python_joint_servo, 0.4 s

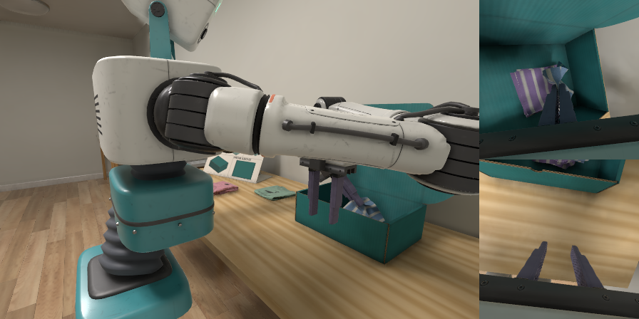R joints 78 46 -75 117 -95 99 68, 397 -180 145, 0 0 -100, 3 -100 0, 50. L joints 70 -3 -61 39 -99 60 31, 645 -120 103, 20 -63 -76, -4 -77 63, 3. Torso joints 373. Base. Camera -89 -558 405, 52 83 -20, 85 -53 0
right.servo_j([1.364, 0.805, -1.307, 2.049, -1.651, 1.734, 1.187])
right.gripper.move(0.050)
left.servo_j([1.223, -0.055, -1.072, 0.681, -1.720, 1.040, 0.541])
left.gripper.move(0.003)
torso.move(0.373)
base.move(0.000, 0.000, 0.000)

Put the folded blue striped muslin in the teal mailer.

left.servo_j([1.247, -0.064, -1.148, 0.594, -1.763, 1.127, 0.542])
left.gripper.move(0.006)
